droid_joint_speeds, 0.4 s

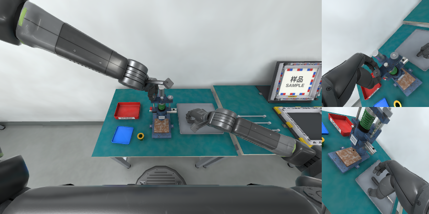R joints 32 57 -54 133 31 -70 47, 362 -175 911, 0 0 -100, 94 35 0, 50, tips 15 14 124, 23 79 125, 6 79 125, -10 40 66, -21 39 59. L joints 133 17 -135 120 67 -42 100, 429 38 1057, -1 -1 -100, -97 24 0, 18, tips 15 -30 124, 24 -64 125, 6 -63 125, -10 -42 56, -22 -42 51. Torso joints 359. Base. Head 0 52. Camera 70 0 1444, 61 0 -79, 0 -100 0

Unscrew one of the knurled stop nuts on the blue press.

[0.00, 0.00, 0.00, 0.00, 0.01, 0.00, 0.00, 0.48, 0.000, 0.000, 0.000, 0.000, 0.000, 0.000, 0.000, 0.000, 0.000, 0.000, 0.000, 0.000, 0.000, 0.000, 0.000, -0.60, -0.30, 0.72, -0.57, 0.71, -1.78, 1.34, 0.97, 0.000, 0.000, 0.000, 0.000, 0.000, 0.000, 0.000, 0.000, 0.000, 0.000, 0.000, 0.000, 0.000, 0.000, 0.000, -0.002, 0.000, 0.000, 0.000, 0.00, 0.00]
